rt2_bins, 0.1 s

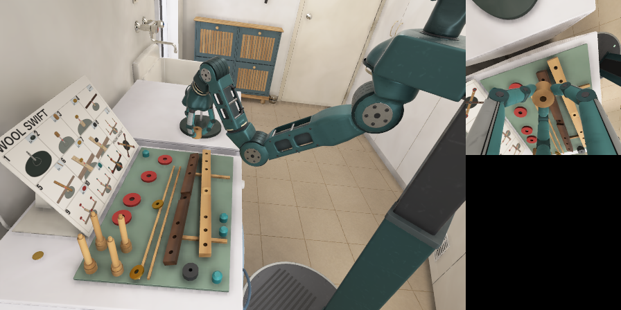R 536 175 132, -1 1 -100, -100 8 1, 27, tips 0 -22 152, 19 11 151, -18 11 151. Base. Camera -81 687 621, 53 -62 -58, -70 -71 12

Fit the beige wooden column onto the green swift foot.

0 140 114 129 128 128 117 234 128 128 128 128 128 128 128 128 128 128 128 128
